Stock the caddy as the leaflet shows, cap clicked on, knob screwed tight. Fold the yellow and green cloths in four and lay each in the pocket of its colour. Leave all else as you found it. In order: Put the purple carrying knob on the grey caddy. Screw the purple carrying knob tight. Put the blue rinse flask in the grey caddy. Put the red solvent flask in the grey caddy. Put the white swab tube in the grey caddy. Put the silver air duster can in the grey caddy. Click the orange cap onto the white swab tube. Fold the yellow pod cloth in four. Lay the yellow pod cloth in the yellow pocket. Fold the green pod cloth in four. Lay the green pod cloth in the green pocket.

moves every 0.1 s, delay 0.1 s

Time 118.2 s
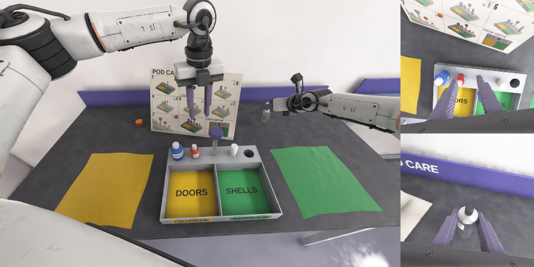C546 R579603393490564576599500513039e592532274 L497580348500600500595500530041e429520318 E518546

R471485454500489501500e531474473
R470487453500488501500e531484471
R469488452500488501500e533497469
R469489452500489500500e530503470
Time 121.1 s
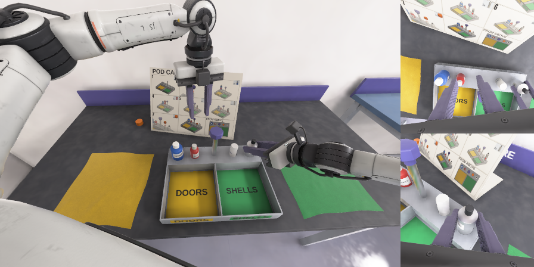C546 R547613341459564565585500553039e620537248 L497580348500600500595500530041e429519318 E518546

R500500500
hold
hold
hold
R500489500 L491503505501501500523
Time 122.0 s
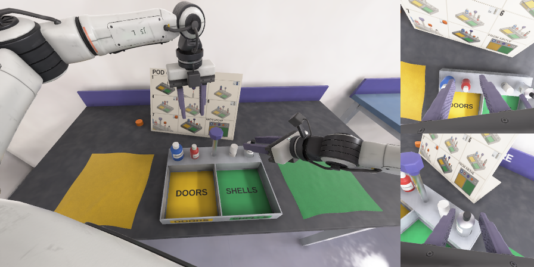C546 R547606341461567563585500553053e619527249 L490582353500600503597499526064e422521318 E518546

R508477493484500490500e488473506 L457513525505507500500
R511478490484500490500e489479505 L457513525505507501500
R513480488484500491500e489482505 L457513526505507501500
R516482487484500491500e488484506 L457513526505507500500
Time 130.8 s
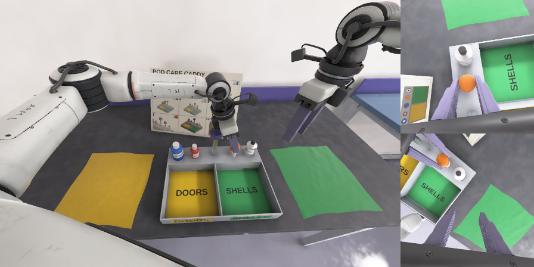C546 R569580325500600499584501554053e601502259 L532610338535594502505501400035e436540321 E518546

hold
hold
L499505500499500501514
L499501499
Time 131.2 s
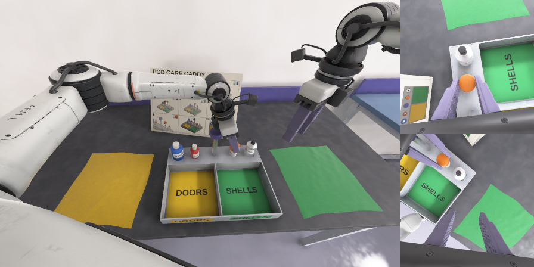C546 R569580325500600499584501554053e601502259 L532610338535594502505501400035e436540321 E518546

L500500499
hold
hold
hold
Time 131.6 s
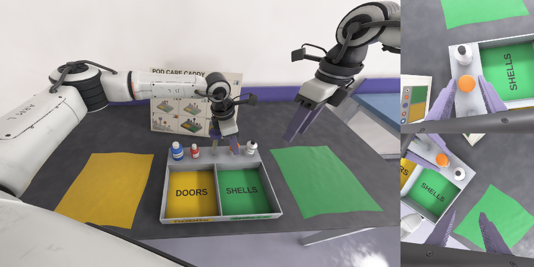C546 R569580325500600499584501554053e601502259 L532610338534594502505500400049e436539321 E518546

hold
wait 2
L500488500
L500475501
R500500500 L500461501
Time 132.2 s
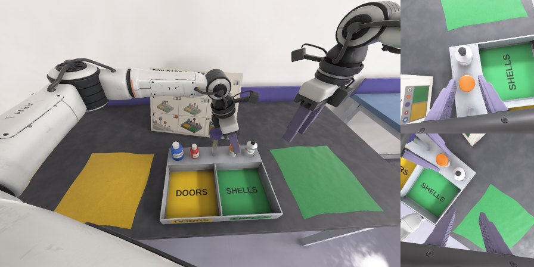C546 R569580325500600499584501554053e601502258 L532607338535594502505500400049e436538321 E518546

L500452500
L500447499e501471498
L500449500
L500459500
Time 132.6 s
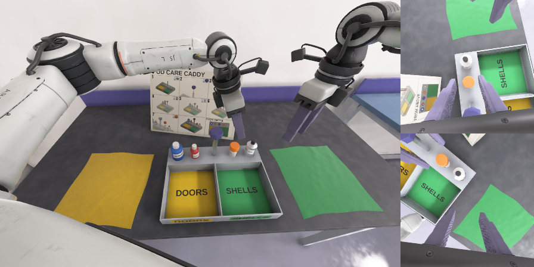C546 R569580325500600499584501554053e601502259 L532586338535594502505500400049e435529321 E518546

L500472500
L500486500
L501495500
hold
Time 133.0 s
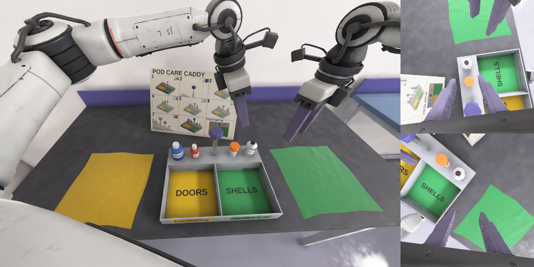C546 R569580325500600499584501554053e601502259 L532575338535594502505500400049e436522320 E518546

hold
B500500501
B500500507
B500500517
L499501500 B500500530
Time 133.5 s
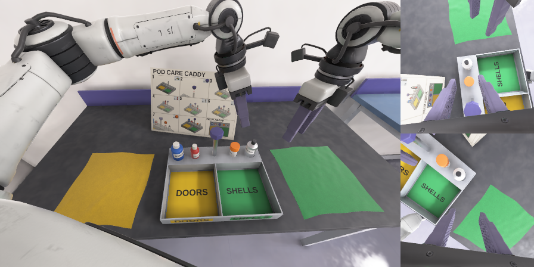C546 R569580325499600499584501554053e601502259 L532575338534594502505500400049e436522320 E518546

R499500501 L498501500 B500500542
L498500501 B500500553
R498500500 B500500561
R499500500 B500500568
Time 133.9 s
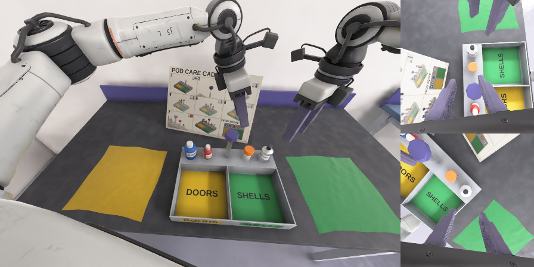C546 R568580326499600499584501554053e600502259 L532575338534594502505500400049e436522320 E518546

L499500500 B500500573
B500500575
R499500500 B500500575
B500500573
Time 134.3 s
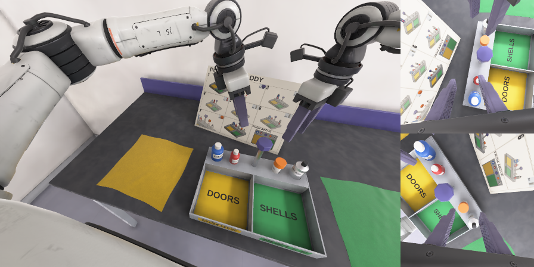C546 R568580326500600499584501554053e600502259 L532575338535594502505500400049e436522320 E518546

B500500569
B500500563
R501500500 B500500555
B500500545
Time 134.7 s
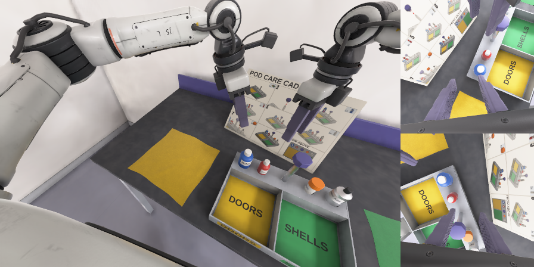C546 R568580326500600499584501554053e600502259 L532575338535594502505500400049e436522320 E518546

L501500499 B500500534
B500500522
R501500499 L502500500 B500500509
R502500499 L502500500
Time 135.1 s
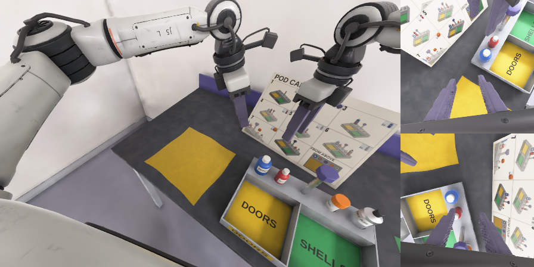C546 R568580326500600499584501554053e600502259 L532575338535594502505500400049e436522320 E518546

hold
hold
hold
E499500
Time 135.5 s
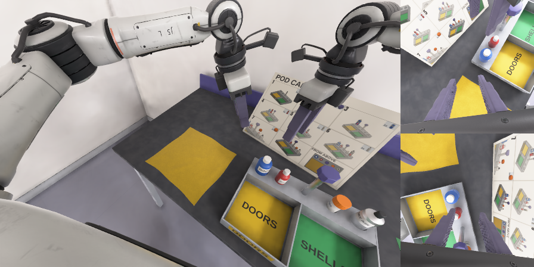C546 R569580325500600499584501554053e601502259 L532575338535594502505500400049e436522320 E518546

E484500
E457500
E430500
E417500
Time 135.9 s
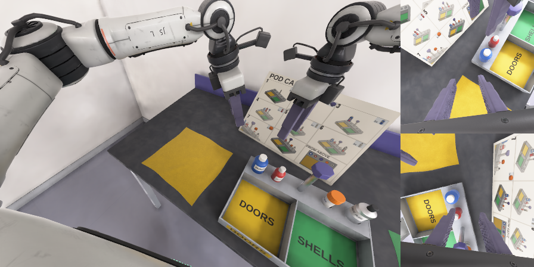C546 R559580332500600499579501562053e597502269 L521575341534594505515500401049e428522313 E512546

E428500
E454500
hold
hold
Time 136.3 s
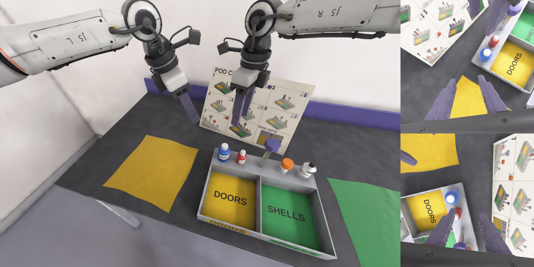C546 R529580344500600499559501581053e583502294 L490575343531594514541500409049e408522291 E497546

hold
hold
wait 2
B499500501
B497500508
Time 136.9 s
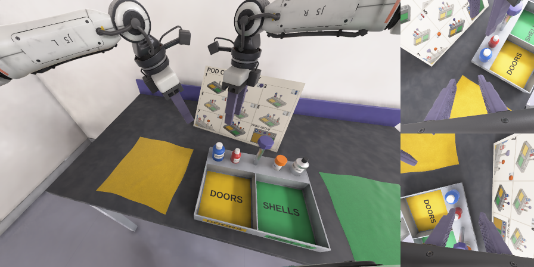C546 R526580345500600499557501582053e581502296 L487575343531594515544500410049e406522288 E495546

B493500521
B489500535
L498499499 B485499546
R498499500 B481499556
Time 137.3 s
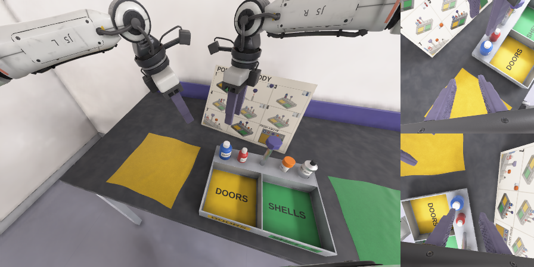C546 R526580345500600499557501582053e581502296 L487575342531594515544500410049e406522288 E495546

B478499564
B476499570
L499500500 B476498573
R500500500 B476498574
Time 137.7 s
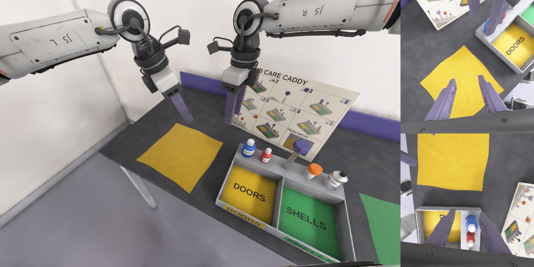C546 R525580345500600499557501582053e583502295 L487575342531594515544500410049e408522292 E495546

B476498573
B477498569
L500500499 B479499563
B482499555
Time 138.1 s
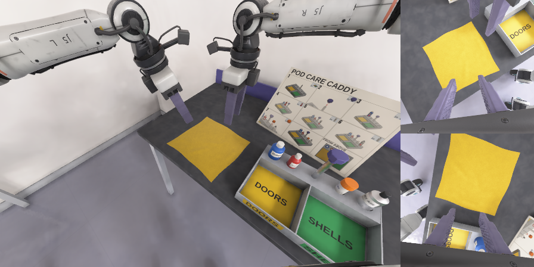C546 R525580345500600499557501582053e583503296 L487575343531594515544500410049e408522292 E495546

B485499545
R501501500 L501500501 B489500533
R502500500 B493500520
B499500509
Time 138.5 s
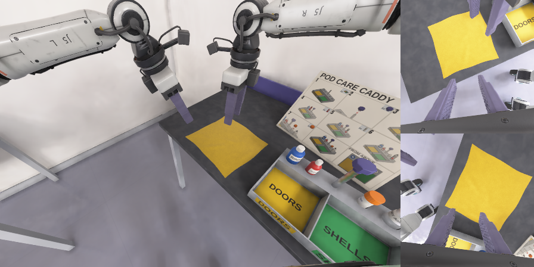C546 R525580345500600499557501582053e581503296 L487575343531594515544500410049e406522289 E495546

R502501501 L502501501 B507500508
R501501501 B518500519
B530501534
L497501502 B541502546
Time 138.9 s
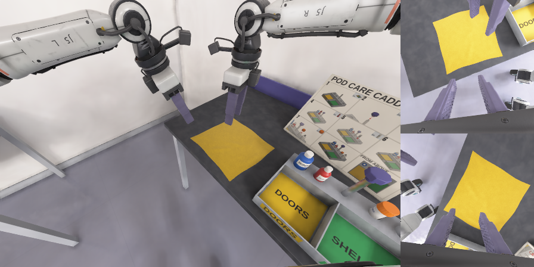C546 R526580346500600499557501582053e582503294 L487575343531594515544500410049e407522288 E495546

R497501501 B550503556
R498501501 B557503564
L499501500 B561504570
B563504573
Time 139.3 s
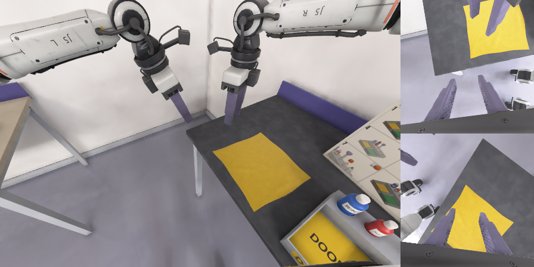C546 R525580345500600499557501582053e583503291 L487575343531594515544500410049e408522287 E495546

B564504573
B562504571
B558504566
B551503558
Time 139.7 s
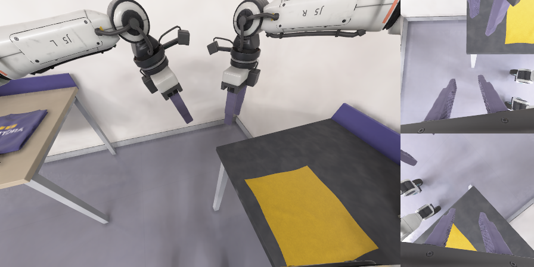C546 R525581345500600499557501582053e583502291 L487575342531594515544500410049e408522287 E495546

B542502548
B532502537
B521501525
R501499499 L501499499 B510500511
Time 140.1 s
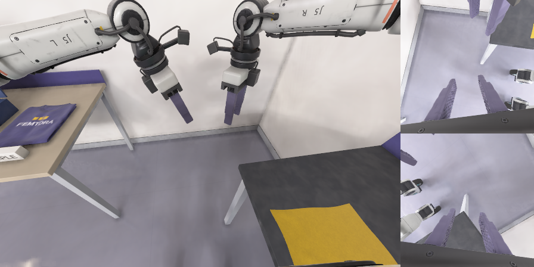C546 R525581345500600499557501582053e582502294 L487576342531594515544500410049e407522287 E495546

R502499498 L503499499 B502500499
L503499498 B499500490
B499500483
R500500501 B500500476
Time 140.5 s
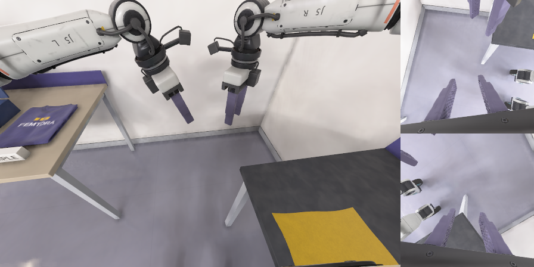C546 R526580345500600499557501582053e581503297 L487575343531594515544500410049e406523288 E495546

R501500501 L500500501 B501500468
B501500461
L502500500 B500500454
B500500448
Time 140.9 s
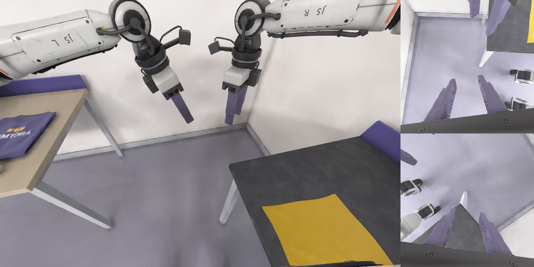C546 R526580345500600499557501582053e580502298 L487575343531594515544500410049e405522287 E495546

R501500499 B500500442
B500500437
B500500432
B500500428
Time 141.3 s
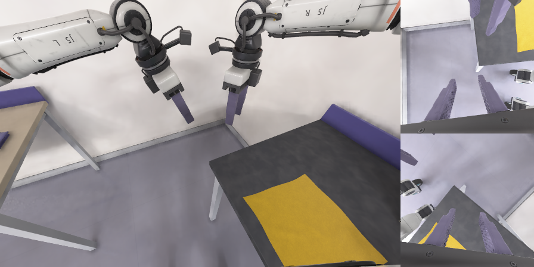C546 R526580345500600499557501582053e580502298 L488575343531594515544500410049e405522286 E495546

B500500424
B500500422
L501499500 B500500420
B500500418
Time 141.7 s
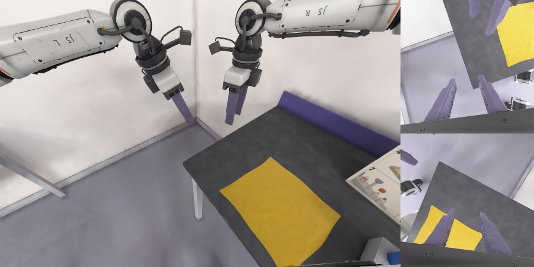C546 R526580345500600499557501582053e579502298 L488575343531594515544500410049e404522285 E495546

B500500417
R501500500 B500500417
B500500418
B500500420
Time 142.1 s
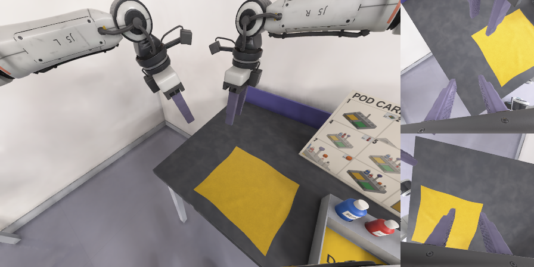C546 R526580345500600499557501582053e579503299 L488575343531594515544500410049e405522285 E495546

B500500422
B500500425
B500500428
B500500433
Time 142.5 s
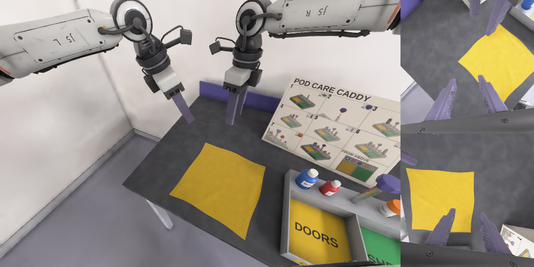C546 R526580345500600499557501582053e580503298 L488575343531594515544500410049e405522286 E495546

R499500500 B500500438
L499500500 B500500443
B500500448
B500500455
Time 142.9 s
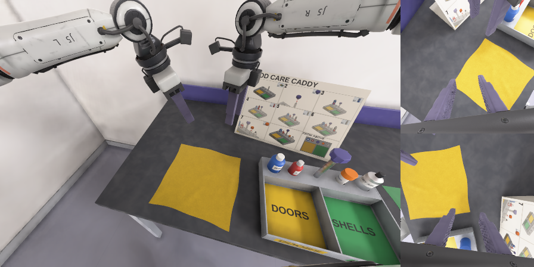C546 R526580345500600499557501582053e580503298 L488575343531594515544500410049e405522287 E495546

B500500462
R499500500 L499500499 B500500469
B500500476
L499500500 B500500484
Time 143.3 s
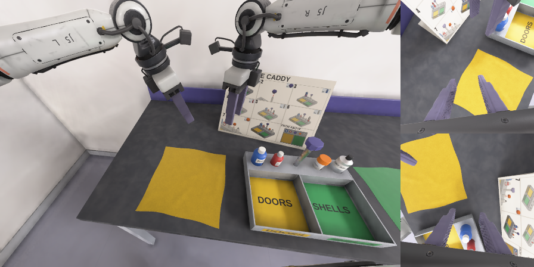C546 R526580345500600499557501582053e582503296 L487575342531594515544500410049e406522288 E495546

R499500500 B500500492
hold
L499500500
hold
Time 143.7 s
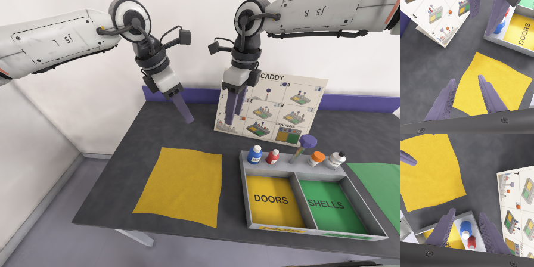C546 R526580345500600499557501582053e581503296 L487575343531594515544500410049e406522288 E495546

hold
hold
R499502497500499500500 L497502499499496500505
R498504495 L494504497498492500500
R497505494500498500500 L491506495498487500500
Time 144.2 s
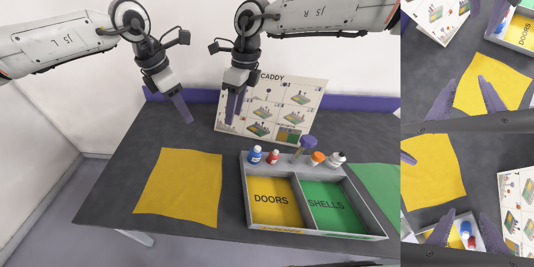C546 R526581345500600499556501583053e581503296 L487576342531594515546499411049e406522288 E495546

R497505494500498500500 L489508494497484500500
R497506493500498500500 L488509494497482499500
R497506492500498500500 L488510494497482499500
R497508490500497500500 L487510493496482500500
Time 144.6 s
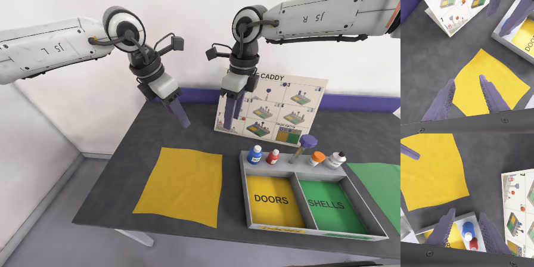C546 R524583342500600499554501584053e582503296 L482579340528594518565496424054e402522286 E495546

R496509489500497500500 L487509493496482500500
R495510488500497500500 L488509493497482500500
R495510488500497500500 L487510493497482499500
R495511488500496500500 L487509493496482499500
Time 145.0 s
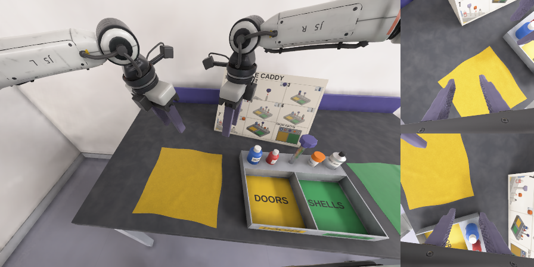C546 R523587337500600499550501587053e583503296 L477583337523595520583492445054e398523284 E495546

R495511488500496500500 L487509493496482500500
R495511487500496501500 L488510493497482500500
R495510487500496501500 L488510493497482500500
R495510487500497500500 L487509493496481500500
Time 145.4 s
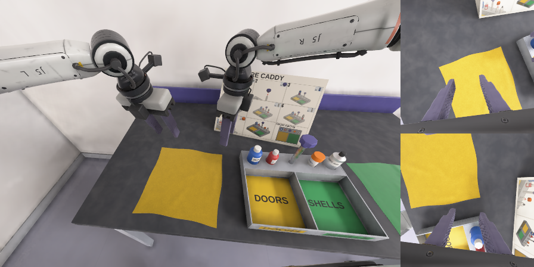C546 R520592332500600500545500589053e583504296 L471587334518596521595489470054e394523281 E495546

R495511487500497500500 L487510493496482500500e495498496
R495512487500496500500 L488511493496482500500
R495511487500496500500 L489510493497482499500
R495511487499496500500 L489511493497482499500
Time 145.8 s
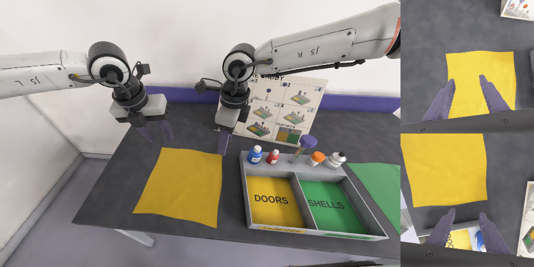C546 R518597326500600500540500592053e583505297 L466592331512597520599488498054e392523280 E495546

R495511488500496500500 L489512493496482500500
R495512488500497500500 L489513494496482500500
R496512488500497500500e495501502 L490513494497482500500
R496513489500496500500e495501502 L491514494497482500500
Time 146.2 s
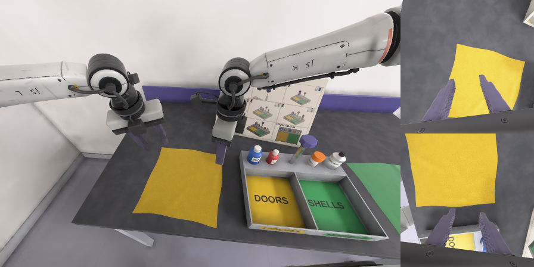C546 R516602321500600500535500594053e582506298 L461597328508598518596487526054e390525279 E495546

R496513490500496500500e495503503 L492514494496482500500
R496514491500496500500e497504503 L492514495496482499500
R497515492500496500500e496505503 L493515496497482499500
R497515492500497500500 L493515496497482500500
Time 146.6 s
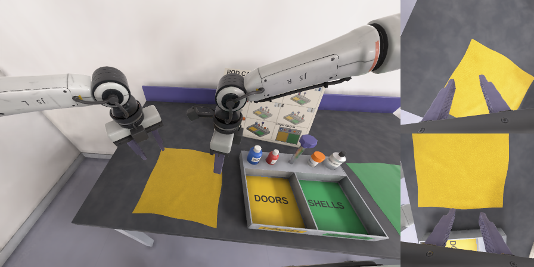C546 R514608316500600500529500596053e580507299 L457603325504599514584489552054e390527278 E495546

R497515493500497500500 L494515496496482500500
R497515495500496501500 L495516496496482500500
R498515496500496500500 L496516496497482500500e503504503
R499516496500497500500 L497516497497482499500e502503502
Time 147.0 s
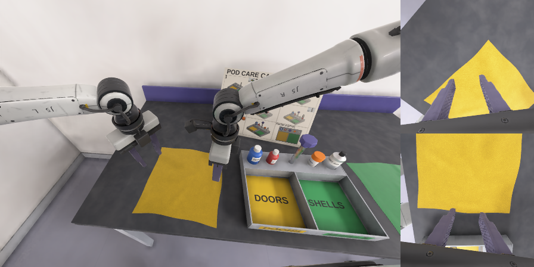C546 R513615313500600500523500597053e577511301 L454611323501600509564492577054e390530279 E495546

R499515497500497500500 L497516498497482499500
R499513498500497500500 L497516497496482500500
R499510499 L498516498497482500500
R500509499500499500500 L499516498497482500500
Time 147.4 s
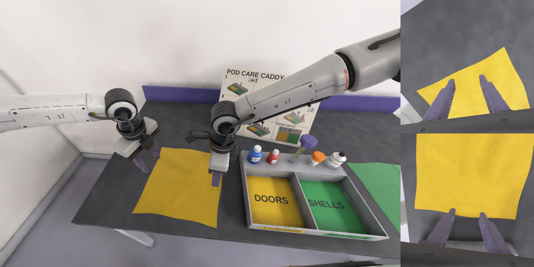C546 R513620312500600500519500598053e575513302 L453617322500600505543496590054e391532280 E495546

R500508500500498500500 L500515499497483499500
R500507500 L500514499498487499500
R500506500500499500500 L500511499499492500500
R500504500 L500506499499496500500
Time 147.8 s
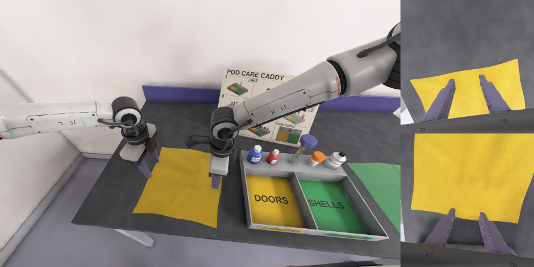C546 R512624312500600500517500599053e575515303 L453624322500600501520499598054e392536281 E495546

hold
hold
hold
R502507499500500501500 L500507499
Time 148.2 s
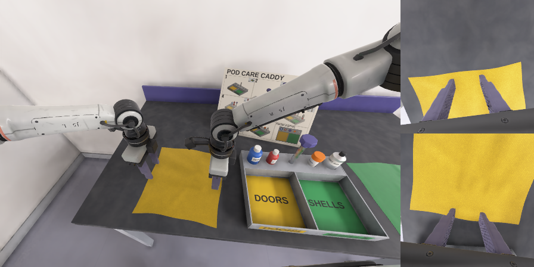C546 R512625312500600500517500599053e574516304 L453625322500600500516500599054e393537282 E495546

R503515498 L501514498
R503516497 L501516498
R501512499e502509502 L501513499
R500510499e504511502 L500510499
